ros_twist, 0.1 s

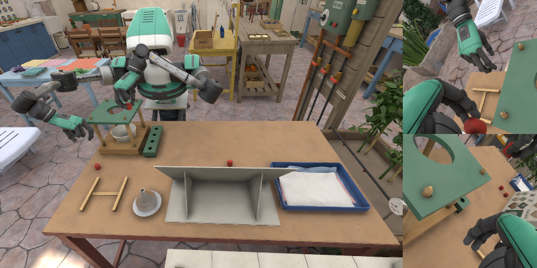R 560 -251 191, 4 1 -100, -28 96 0, 44, tips 15 17 124, 23 76 126, 6 76 126, -10 40 66, -21 39 60. L 465 -55 292, 13 1 -99, -69 72 -8, 17, tips 15 -29 124, 25 -60 125, 6 -61 125, -10 -43 56, -22 -42 51. Base. Camera 1163 283 696, -77 -3 -63, -2 100 -3

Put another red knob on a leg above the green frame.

right_twist: {linear: {x: 0.010, y: 0.009, z: -0.208}, angular: {x: 0.00, y: 0.01, z: 0.06}}
right_gripper: {position: 0.044}
right_thumb: {thumb_x: 0.000, thumb_y: 0.000, thumb_z: 0.000}
right_index: {index_x: 0.000, index_y: 0.000, index_z: 0.000}
right_middle: {middle_x: 0.000, middle_y: 0.000, middle_z: 0.000}
right_ring: {ring_x: 0.000, ring_y: 0.000, ring_z: 0.000}
right_little: {little_x: 0.000, little_y: 0.000, little_z: 0.000}
left_twist: {linear: {x: -0.018, y: -0.060, z: -0.049}, angular: {x: 0.02, y: -0.01, z: -0.14}}
left_gripper: {position: 0.002}
left_thumb: {thumb_x: 0.000, thumb_y: 0.000, thumb_z: 0.000}
left_index: {index_x: 0.000, index_y: 0.000, index_z: 0.000}
left_middle: {middle_x: 0.000, middle_y: 0.000, middle_z: 0.000}
left_ring: {ring_x: 0.000, ring_y: 0.000, ring_z: 0.000}
left_little: {little_x: 0.000, little_y: 0.000, little_z: 0.000}
cmd_vel: {linear: {x: 0.000, y: 0.000}, angular: {z: 0.00}}
